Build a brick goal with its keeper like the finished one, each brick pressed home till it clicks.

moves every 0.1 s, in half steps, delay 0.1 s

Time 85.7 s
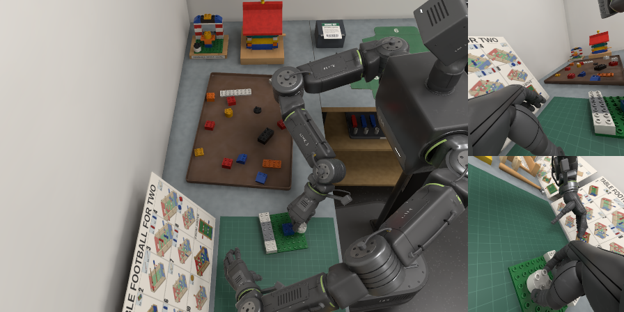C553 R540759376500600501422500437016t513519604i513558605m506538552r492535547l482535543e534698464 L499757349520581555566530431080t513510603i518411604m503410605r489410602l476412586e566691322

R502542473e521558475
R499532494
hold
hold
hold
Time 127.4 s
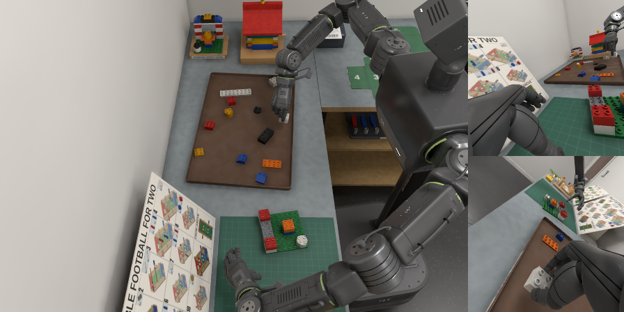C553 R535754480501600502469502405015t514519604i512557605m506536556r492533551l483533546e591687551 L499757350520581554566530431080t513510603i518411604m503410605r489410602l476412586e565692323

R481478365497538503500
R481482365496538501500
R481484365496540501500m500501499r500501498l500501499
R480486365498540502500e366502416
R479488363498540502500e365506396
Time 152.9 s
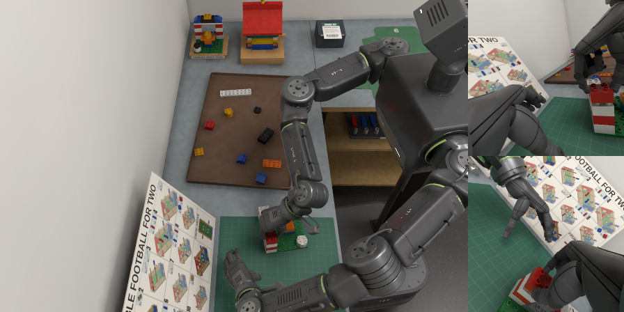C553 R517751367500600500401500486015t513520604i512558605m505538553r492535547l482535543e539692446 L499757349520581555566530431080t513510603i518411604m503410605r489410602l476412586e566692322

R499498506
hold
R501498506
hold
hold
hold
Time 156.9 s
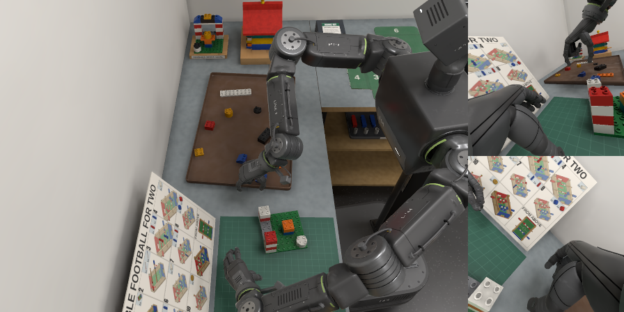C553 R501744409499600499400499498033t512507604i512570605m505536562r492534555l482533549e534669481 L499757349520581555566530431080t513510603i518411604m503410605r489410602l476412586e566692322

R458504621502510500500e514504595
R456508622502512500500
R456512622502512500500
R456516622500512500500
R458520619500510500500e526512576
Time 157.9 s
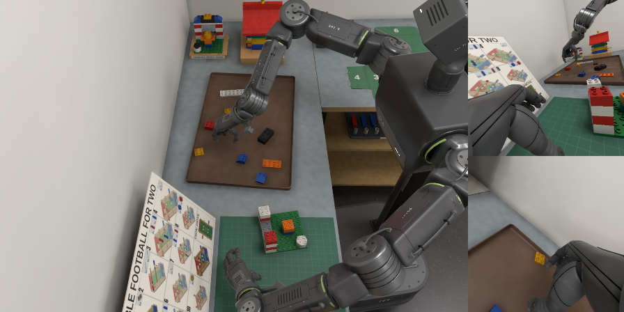C553 R482751459500600499401500515033t512507604i512570605m505536562r492534556l482533550e543675514 L499757349520581555566530431080t513510603i518411604m503410605r489410602l476412586e566692322

R459528617500512502500
R462528610500510500500
R466524599500508500500e512514518
R472520580500506500500
R479512556
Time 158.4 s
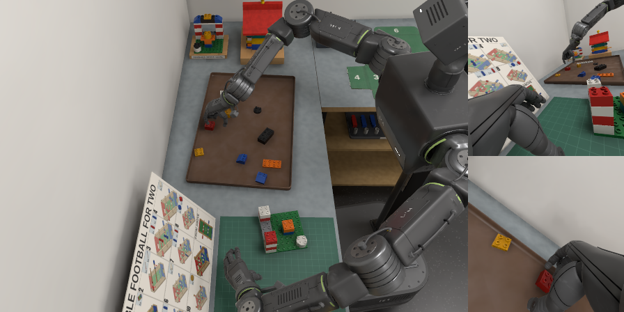C553 R472758486501600500403501523033t512507604i512570605m505536562r492534556l482533550e549681524 L499757349520581555566530431080t513510603i518411604m503410605r489410602l476412586e566692322

R491506533
hold
hold
hold
hold
hold
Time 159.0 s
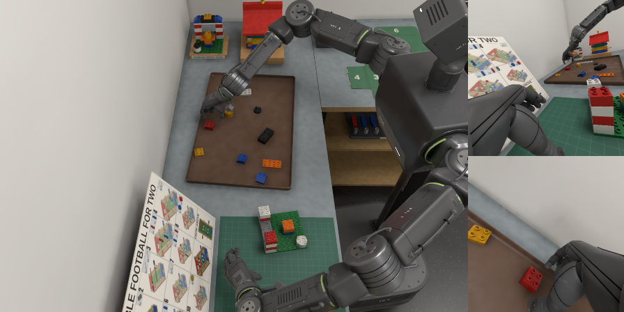C553 R470759492500600500403500524033t512507604i512570605m505536562r492534556l482533550e549682525 L499757349520581555566530431080t513510603i518411604m503410605r489410602l476412586e566692322

hold
R503498495
hold
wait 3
Rt500506500i500495500
hold
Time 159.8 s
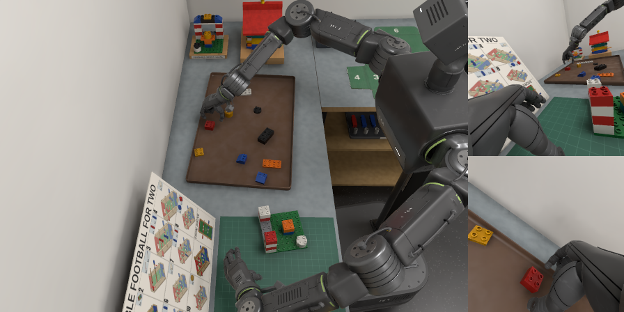C553 R470759491500600500403500524032t512508604i512570605m505536562r492534556l482533550e549682525 L499757349520581555566530431080t513510603i518411604m503410605r489410602l476412586e566692322

Rt500502500i500498500
Rt501508500i501492500m500500499r500500499
Rt500501500i500498500m500501500r499500500
Rt501509499i501491499r500500499
Rt500499500i500502500m500500501r500500501
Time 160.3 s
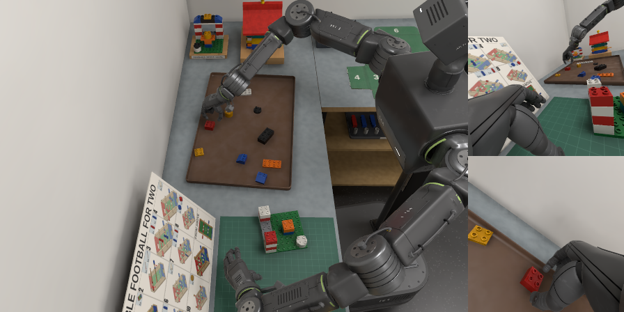C553 R470759491500600500403500524022t513515604i513563605m505537562r491534555l482533550e549682525 L499757349520581555566530431080t513510603i518411604m503410605r489410602l476412586e566692322

Rr501500500
Rr500500501
hold
hold
R488518502
R477536507r500500499
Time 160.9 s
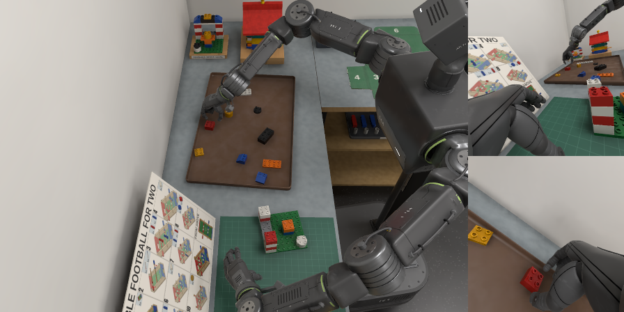C553 R470759491500600500403500524023t513514604i513564605m505537563r492534556l482533550e549682525 L499757349520581555566530431080t513510603i518411604m503410605r489410602l476412586e566692322

R477546507
R486542503500500502500
R496528501
hold
hold
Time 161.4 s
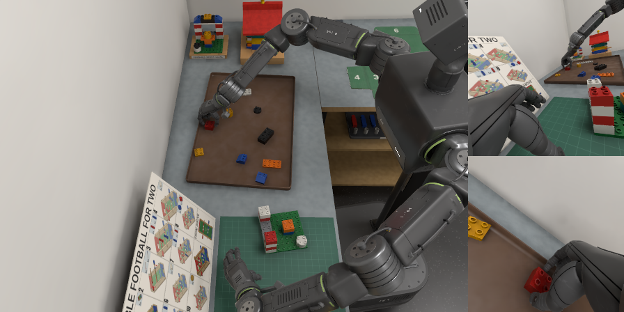C553 R466768492500600500403500524023t513514604i513564605m505537563r492534555l482533550e546686521 L499757349520581555566530431080t513510603i518411604m503410605r489410602l476412586e566692322

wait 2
Rt500505500i500495500
hold
Ri500495500
Rt500504500i500495500
Rt500504500i500494499
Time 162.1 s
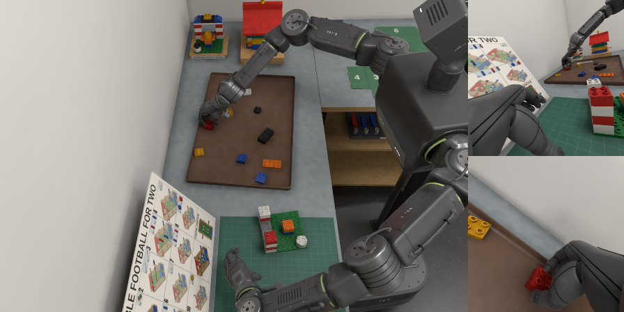C553 R466768492500600500403500524017t513518604i513560606m505536563r492534555l482533550e546687521 L499757349520581555566530431080t513510603i518411604m503410605r489410602l476412586e566692322

Rt501516496i502483495m500500498r500501498l500500499
Rt503527491i504474490m500500497r500500497l500500498
Rt503530488i505472488
Rt503531488i505471488m500500497r500500498l501500498
Rm500500497r500500498l501500498
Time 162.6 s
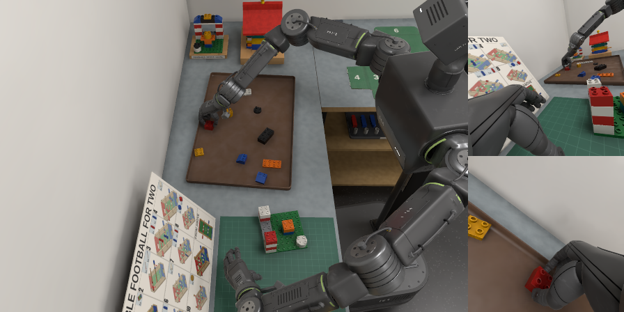C553 R466768492500600500403500524014t513520604i512558605m505537559r492534552l482533548e546687521 L499757349520581555566530431080t513510603i518411604m503410605r489410602l476412586e566692322

R502482500t503529489r500500498
R502456500m500500497r500500498l500500498
R510440481500498500500
R526446449500496500500t503530488m500500497r500500498l500500498
R542460418500492500500
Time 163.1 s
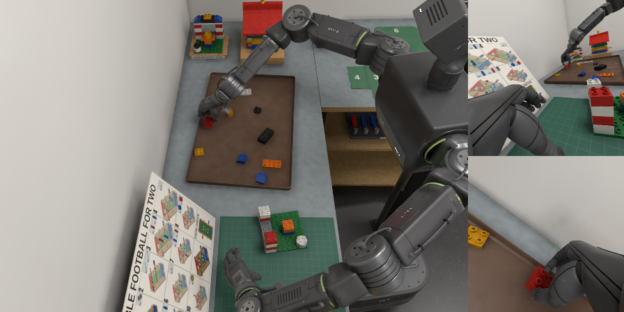C553 R468760489500600500403500523014t513520604i512558605m505537555r492534550l482533545e548683522 L499757350520581555566530431080t513510603i518411604m503410605r489410602l476412586e566692322

R550466399500490500500
R552466391500488500500m500501499r500501499l500501499e485478477
R554466388500488498500e479478468
R554468388500486498500e475478460
R554470388500486498500e474482456
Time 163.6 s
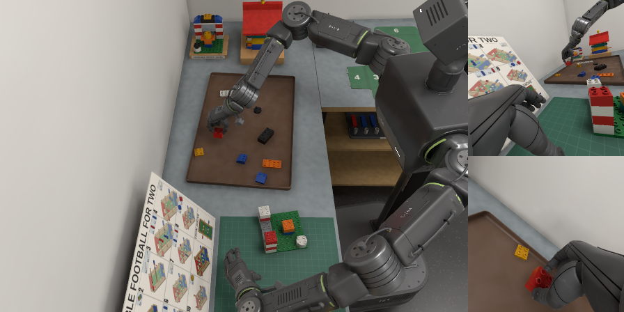C553 R479753465500600500401500514015t513521604i512558605m505538553r492534548l482534544e545679518 L499757349520581555566530431080t513510603i518411604m503410605r489410602l476412586e566692322

R554472388500486500500t502529488m500500499r499501499l500501499e474484452
R554474388500488500500e472486447
R554478386500488500500e471488439
R555484386500488498500e469496429
R555488386500486500500e469500423
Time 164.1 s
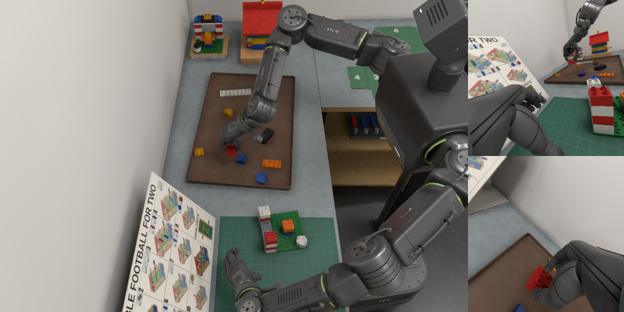C553 R490748440500600500400500505015t512521604i512558605m505537552r491535547l482535543e538676506 L499757349520581555566530431080t513510603i518411604m503410605r489410602l476412586e566692322

R555494386500486500500e472498418
R555496386498486500500e476502415
R555498386498488498500e480500406
R556500388498488498500e485488401
R554502386500486500500e490486396
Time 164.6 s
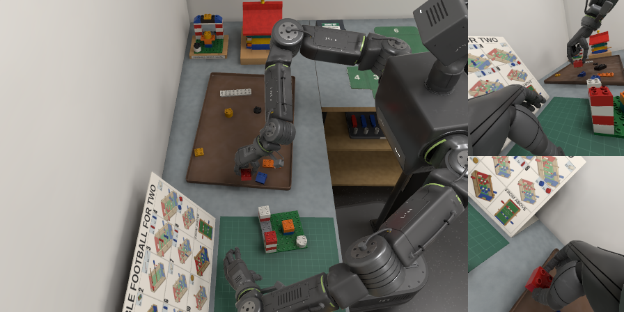C553 R503747414500600500400500495014t512521604i512558605m505537552r491535547l482535543e533675486 L499757349520581555566530431080t513510603i518411604m503410605r489410602l476412586e566692322

R552504391500486500500e495498399
R550506399500488500500e500508404
R542510418498492500500
R529516443
R518518470
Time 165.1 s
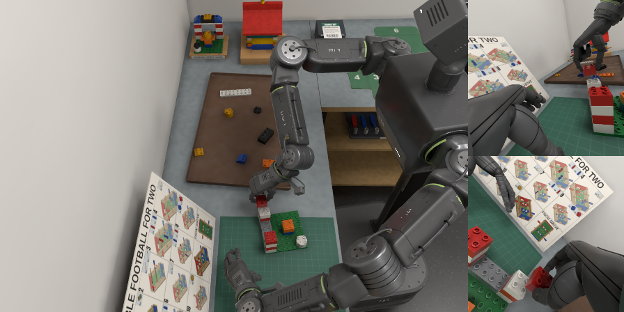C553 R512749393500600501401500487014t512521604i512558605m505537552r491535547l482535543e533676466 L499757349520581555566530431080t513510603i518411604m503410605r489410602l476412586e566692322

hold
R504504499
hold
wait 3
R501498504
hold
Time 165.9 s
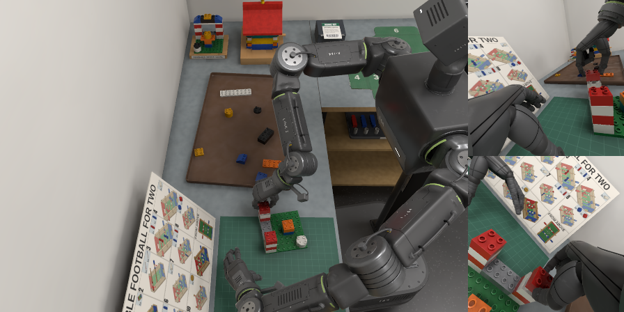C553 R513751391500600500401500487014t512521604i512558605m505537552r491535547l482535543e533677465 L499757349520581555566530431080t513510603i518411604m503410605r489410602l476412586e566692322

hold
hold
R502502502500498500500
R504504501
R504506501
R502506502
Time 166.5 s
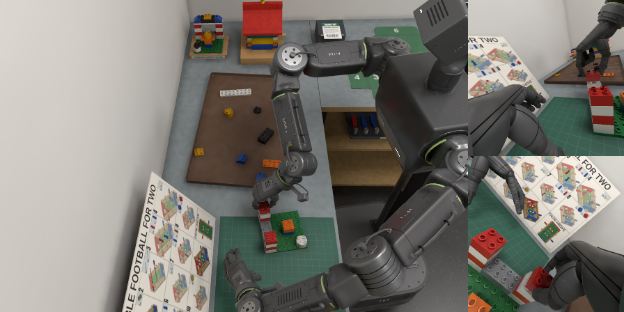C553 R513751391500600500401500486014t512521604i512558605m505537552r491535547l482535543e533677465 L499757349520581555566530431080t513510603i518411604m503410605r489410602l476412586e566692322

hold
R502504502
hold
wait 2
R504502499
hold
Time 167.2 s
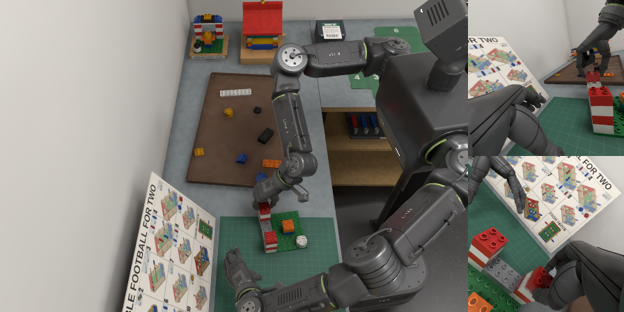C553 R513752391500600500401500486014t512521604i512558605m505537552r491535547l482535543e533678465 L499757349520581555566530431080t513510603i518411604m503410605r489410602l476412586e566692322

hold
hold
R503510503
R501516504
R501522504
R501522504
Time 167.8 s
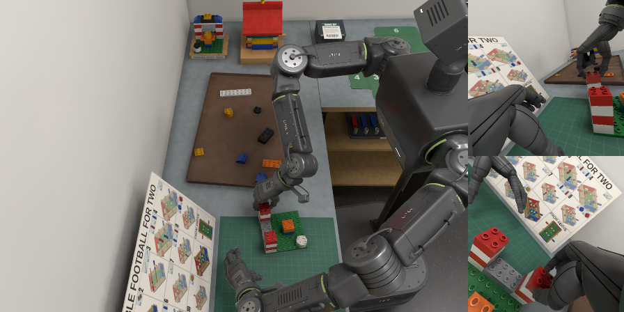C553 R513753391500600500401500486014t512521604i512558605m505537552r491535547l482535543e533679464 L500757349520581555566530431080t513510603i518411604m503410605r489410602l476412586e566692322

hold
R500518502500498500500
hold
hold
hold
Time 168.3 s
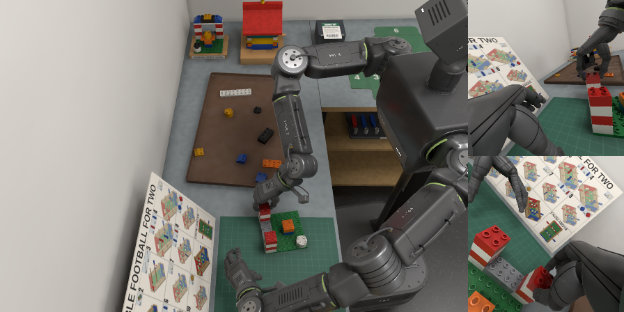C553 R513753391499600500401499485014t512521603i512558605m505537552r491535547l482535543e533679464 L500757349520581555566530431080t513510603i518411604m503410605r489410602l476412586e566692323

R501508504t502515496i503484496
R501500504t500500501i500499500
R500498502t500499500i500501500
R502498502t500499500i500501500
R503490503t500499499i500502500e501490496
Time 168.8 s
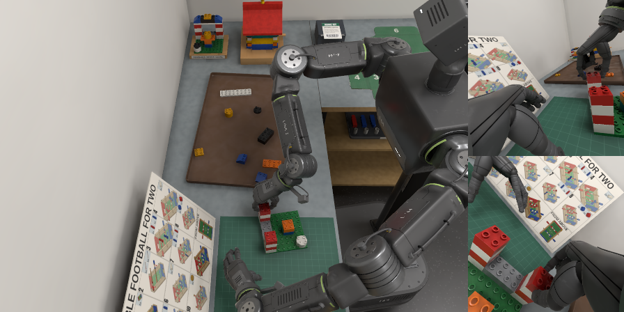C553 R513753391500600500401500485018t512518604i512560605m505537552r491535547l482535543e533679465 L499757349520581555566530431080t513510603i518411604m503410605r489410602l476412586e566692322

R503482503t500498500i500503500
R502470502t500491500i500509500m500499504r500499503l500499503
R502462502t500490500i500509500m500499505
R502458502t501492500m500500505r500498504l500498505
R502460502m500500505r500500505
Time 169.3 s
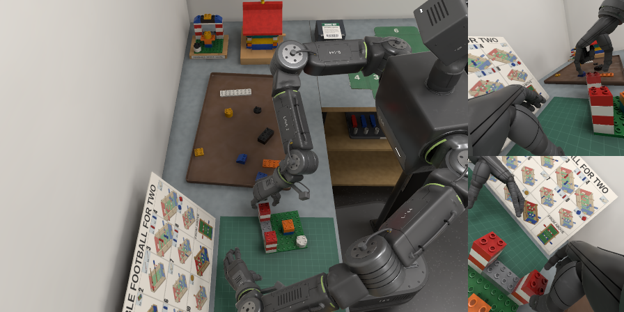C553 R513748391499600500401499485030t512510604i512569605m505536556r491534550l481534545e533676465 L499757349520581555566530431080t513510603i518411604m503410605r489410602l476412586e566692322

R502472502t501499501m500500505r500500504l500500502
Rl501500501
Rr500500502l501500501
Rm500500501l501500502
hold
Rl500500501
Rt500498500i500503500
